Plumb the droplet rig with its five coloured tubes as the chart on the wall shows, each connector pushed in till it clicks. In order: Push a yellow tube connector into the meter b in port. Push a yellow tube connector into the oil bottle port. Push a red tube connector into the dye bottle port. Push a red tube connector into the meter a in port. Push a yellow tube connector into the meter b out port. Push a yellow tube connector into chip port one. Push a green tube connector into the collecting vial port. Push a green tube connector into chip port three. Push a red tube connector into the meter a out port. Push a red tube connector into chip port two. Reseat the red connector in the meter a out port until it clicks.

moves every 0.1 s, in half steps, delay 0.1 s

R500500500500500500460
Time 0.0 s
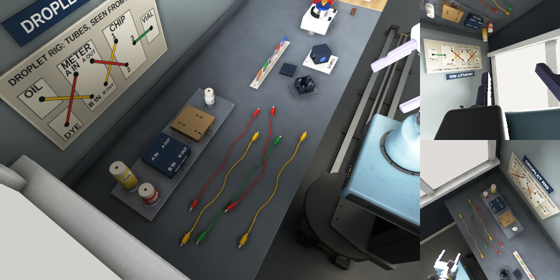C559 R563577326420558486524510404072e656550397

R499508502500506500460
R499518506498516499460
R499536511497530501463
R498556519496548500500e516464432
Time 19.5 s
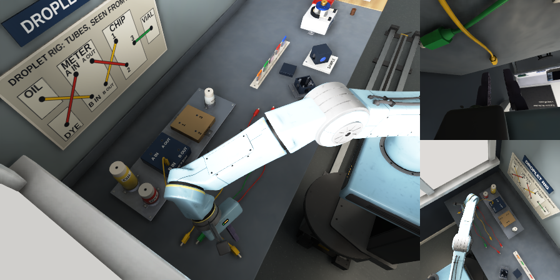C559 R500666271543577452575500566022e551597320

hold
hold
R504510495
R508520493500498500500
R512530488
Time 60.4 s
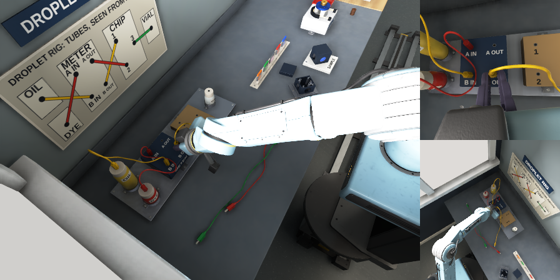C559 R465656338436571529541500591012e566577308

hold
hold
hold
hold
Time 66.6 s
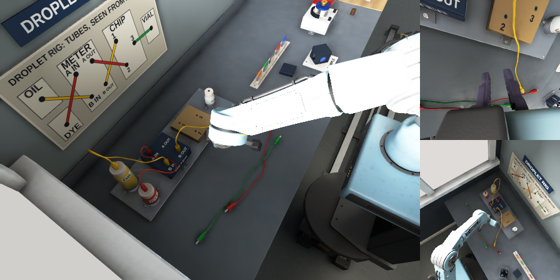C559 R498659344491593536504464593022e571568315

R570510530499488440500
R569508532497490441500
R565506537492494441500
R564508539489498439500
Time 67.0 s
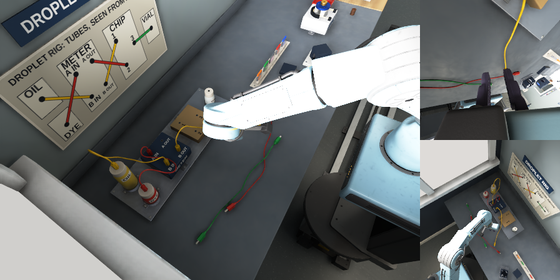C559 R513660350528589536481469593022e567570321

R560510546483502441500e461542537
R555512548482508445500
R545516545482510454500
R531520537484510464500
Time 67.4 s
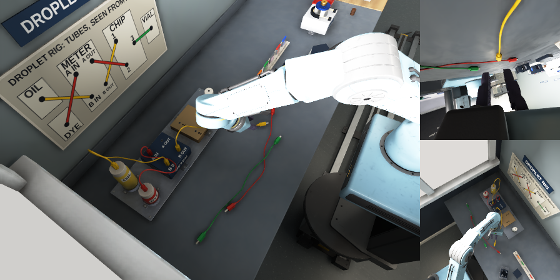C559 R525663360564573524475490596022e560578329

R520518523490508478500
R508514511496504489500
R505508504
hold
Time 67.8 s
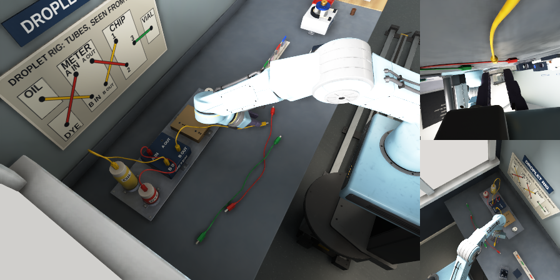C559 R529666364575564517478500598022e555585335

R500500500500500500500
hold
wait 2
R505508503
R514516504
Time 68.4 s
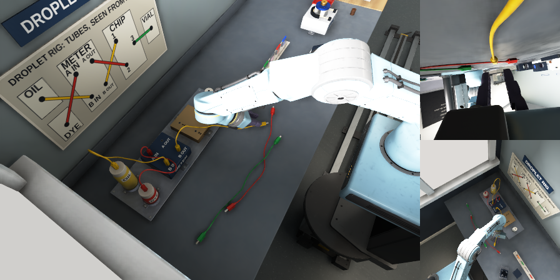C559 R529666364575564517478500598022e554586336

R520522505500498500500
R520526505
R514520504
R507512503
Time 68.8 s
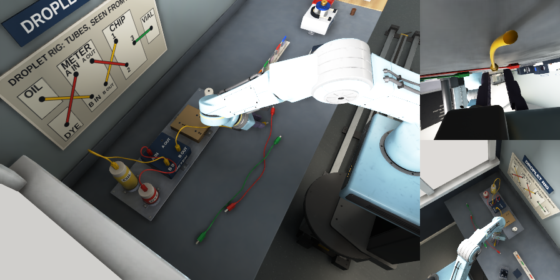C559 R533671365575564517477500597022e554586336

hold
hold
R498500499500500500478
hold
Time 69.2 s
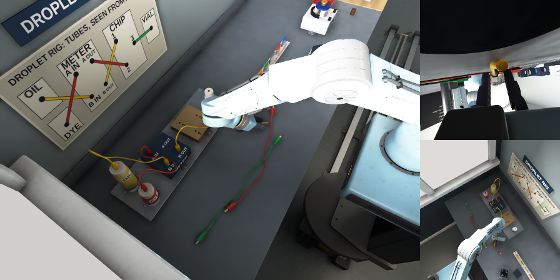C559 R534672366575564517477500597022e554586336

hold
hold
hold
hold
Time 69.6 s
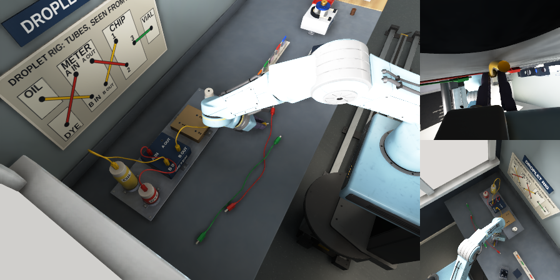C559 R534672366575564517477500597013e554586336

hold
hold
R503490499504498502500
R505476498509496509500
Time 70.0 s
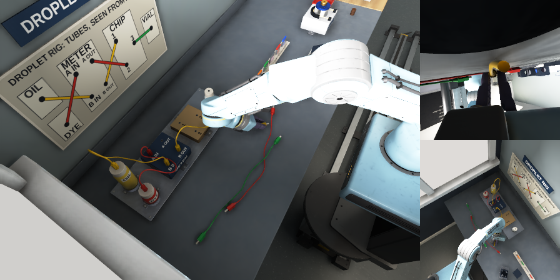C559 R534672366575564517477500597012e554586336

R506458496518490519500
R507444494524484529500
R502436490527482537500
R493432490526482543500
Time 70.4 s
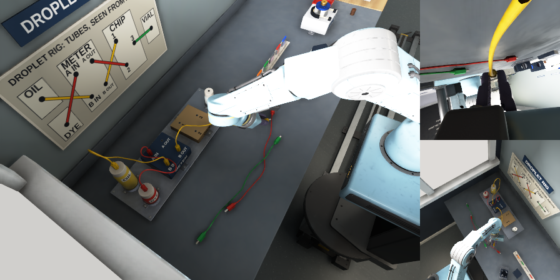C559 R535664365564571530472485595012e562575329

R477434492520482547500
R459438494515484549500
R437444497507486552500
R419452500500484553500
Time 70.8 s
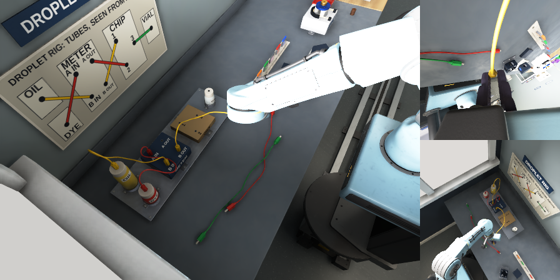C559 R530650363532581549470460587012e577559322

R407460501494486550500
R397468503488486550500
R389480506483486550500
R386488508480486548500
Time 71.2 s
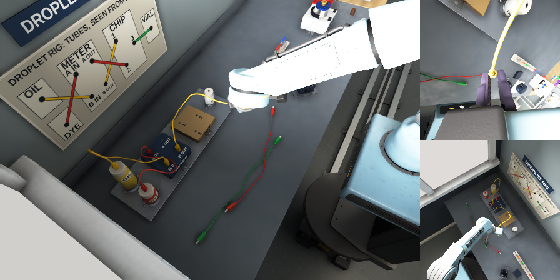C559 R510641363494588547477453585012e583554325

R386500508475486544500
R390512508472486542500
R398522510469486538500
R414528509467486533500
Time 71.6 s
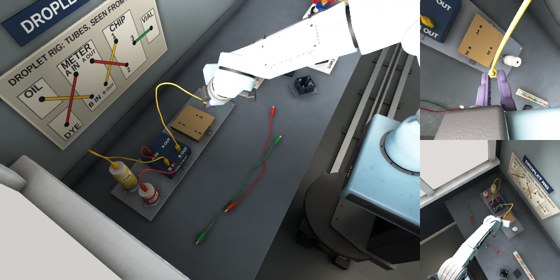C559 R486640364460587529482462591012e577557336

R430530507466488526500
R446534506467490518500
R456546504466488515500
R464554505465488513500
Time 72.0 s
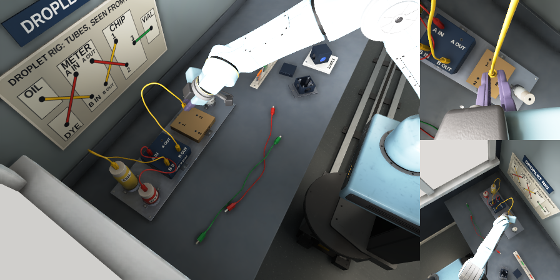C559 R471646365443582505480481596012e571564355

R475548506472490509500
R486542502480492504500
R493532501490496502500
R497522501
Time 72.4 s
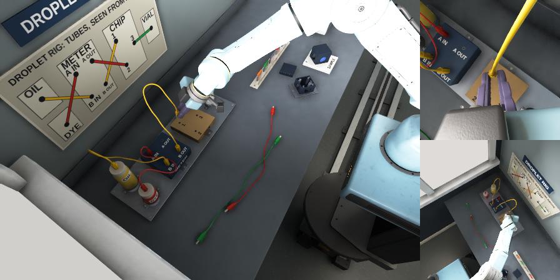C559 R465656366438577484474498597012e568576375

R500510500
hold
hold
hold
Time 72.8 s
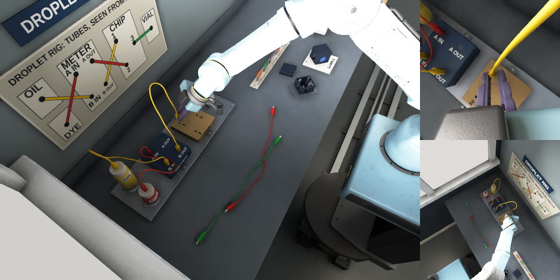C559 R464659366437576483474500596012e567578377

hold
R500504500
R500510500
R500516500
R500518500
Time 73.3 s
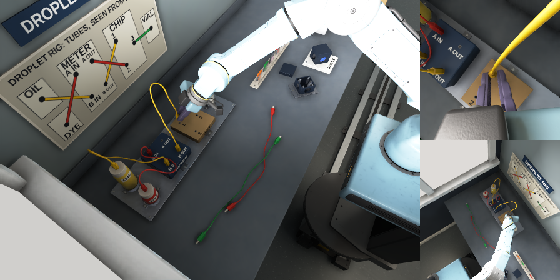C559 R464660366437576483473500596012e566578377

R500518500
R500518500
R500518500
R500518500
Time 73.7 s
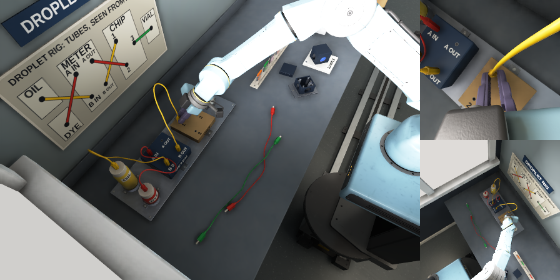C559 R464663366437576483473499596012e566580377

hold
R499518502
hold
hold
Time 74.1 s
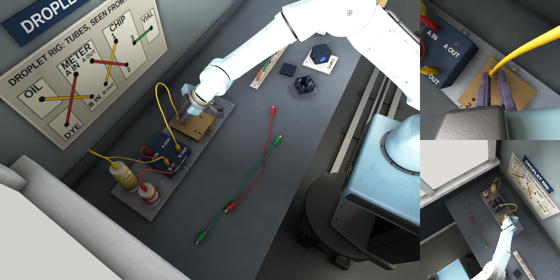C559 R464663366436575483473499596012e566580378

R500526500501500494500
R498536499502500492500
R498544499500500491500
R498550499500500491500
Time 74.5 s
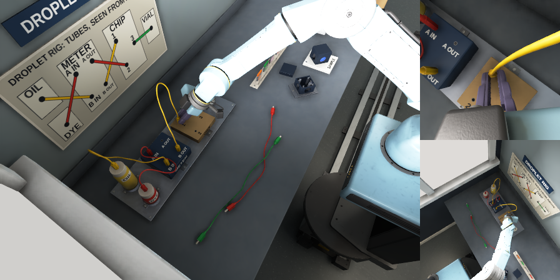C559 R464663366437576484473498596012e565581377

R500552500
R502546501
R502532501498500490500
R502518501496500494500
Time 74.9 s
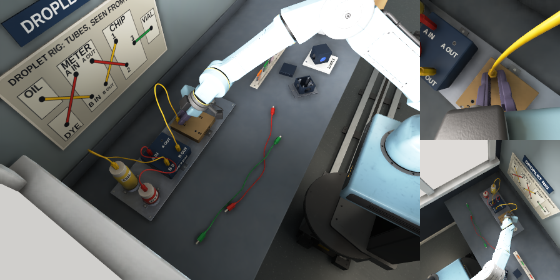C559 R464664366436575484473498596012e565581377

R502508501
R504502502499500497500
R504500500
hold
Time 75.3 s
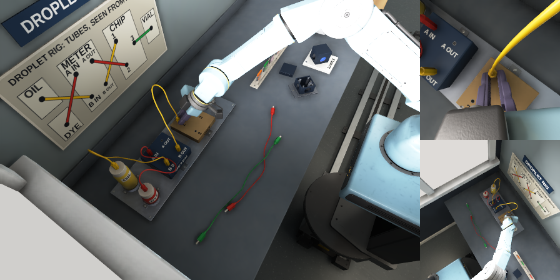C559 R464664366437576483473499596012e565581378

hold
R502504501498500504500
R502508501497500507500
R500520500
R500532500500502496500
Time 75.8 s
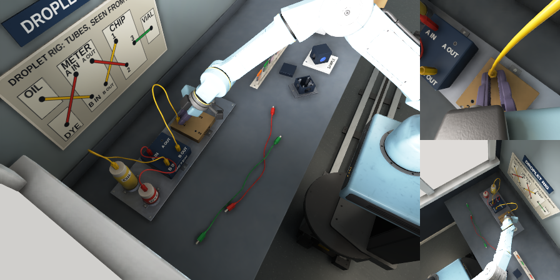C559 R464664366434573482473500596012e566582380

R500542500
R500548500500500491500
R500550500
R500546500
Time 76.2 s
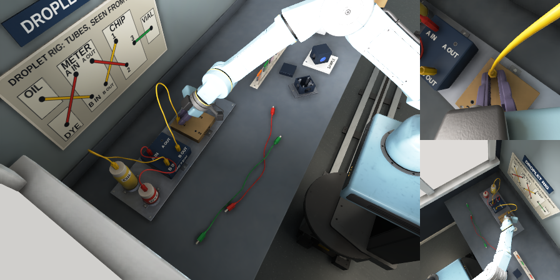C559 R464664366433572483474498596012e565582380

R500530500499500493500
R500512500497500496500
R502504501
R502496501500500500500
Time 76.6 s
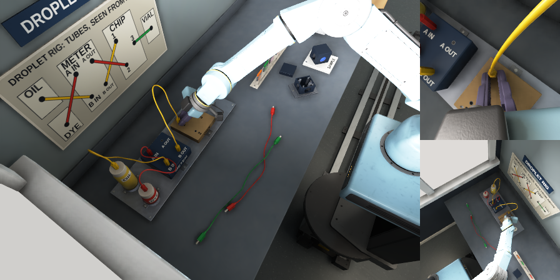C559 R464666366434573482474500596012e566583381

R502496501500500500500
hold
hold
R501496498500500500510
hold
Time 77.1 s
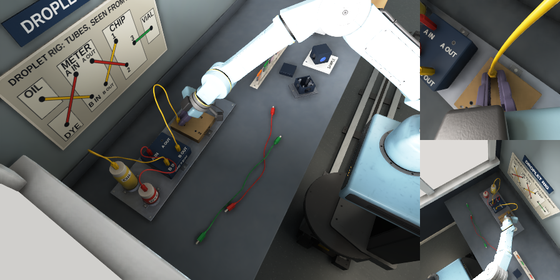C559 R464666366434573482473500596012e566582381

R502496496
hold
R507498499
R518490500499500497500
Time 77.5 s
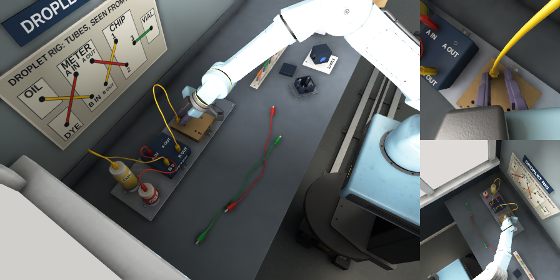C559 R464665366434573482474500596022e566582380

R543482498502496490500
R571482495505490480500
R591486490510484469500
R603492486517478459500
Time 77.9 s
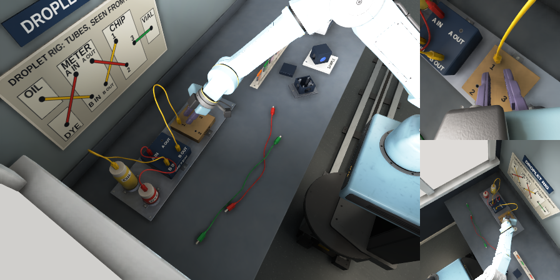C559 R473662365440578481470501596022e571575380

R606498481519476454500e522446439
R606502481522476453500
R600504480524478454500
R595504480526480455500
